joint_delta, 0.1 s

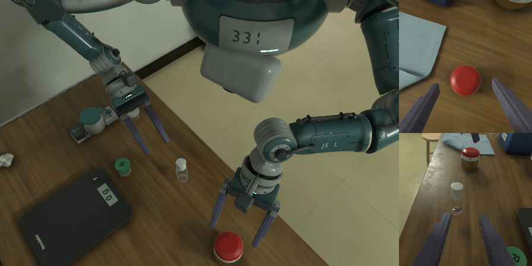R joints 8 90 -95 127 -99 -36 -44, 172 -202 88, 62 55 -56, 67 -74 0, 43. L joints 63 19 -84 100 45 -75 -117, 377 -7 113, 36 -21 -91, -34 -94 8, 80. Torso joints 563. Camera 606 -47 791, -56 -6 -83, -9 100 -2

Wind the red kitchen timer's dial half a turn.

R500500500500500499500500 L473555488600396528560500
